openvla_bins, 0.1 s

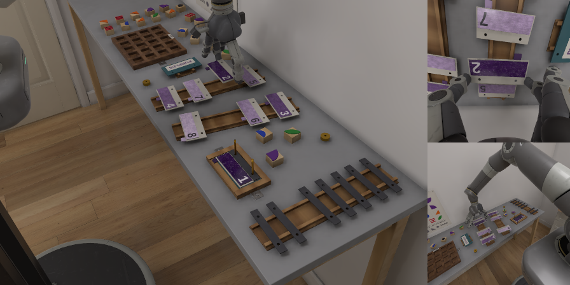R 42 -235 1254, 10 73 67, -42 -59 69, 114, tips 0 -72 176, 30 104 173, 0 65 178, -30 107 170. Camera 723, -7 -75 -66

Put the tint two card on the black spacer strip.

129 133 111 128 128 128 165 128 127 128 128 128 128 128 129 128 128 126 129
